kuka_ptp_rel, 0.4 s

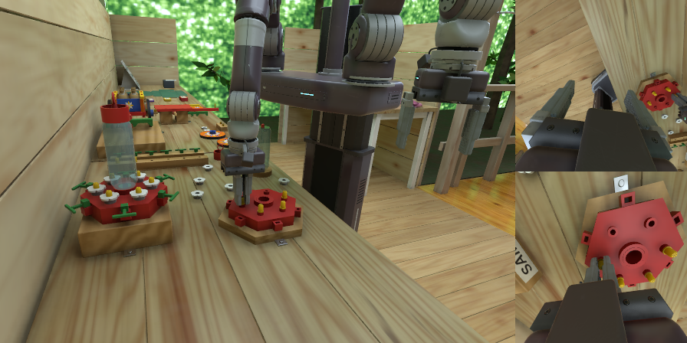R joints -40 47 41 69 0 23 153, 377 78 68, 0 0 -100, -92 40 0, 10. L joints 53 12 19 124 1 24 -19, 236 424 266, 1 0 -100, 57 -82 0, 94. Torso joints 825. Base. Camera 819 589 405, -64 -67 -37, -73 68 4

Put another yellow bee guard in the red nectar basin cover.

R: PTP_REL {A1 -0.03, A2 0.01, A3 0.02, A4 -0.01, A5 -0.06, A6 -0.02, A7 0.07}
R: GRIP(22.4)
L: PTP_REL {A1 0.04, A2 -0.06, A3 0.01, A4 0.07, A5 0.03, A6 -0.03, A7 -0.07}
